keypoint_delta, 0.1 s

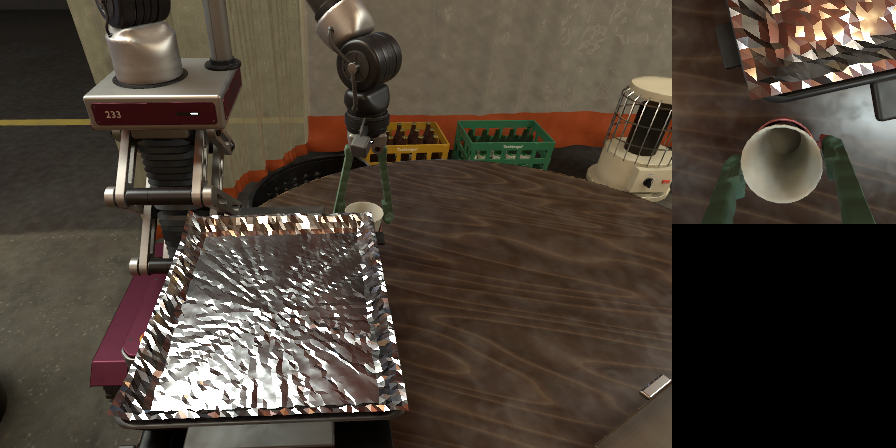R 48 449 668, 0 100 -4, -100 0 -3, 71. Camera 540, 0 57 82, 100 0 0

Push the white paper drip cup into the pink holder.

R500498501487499499513500500
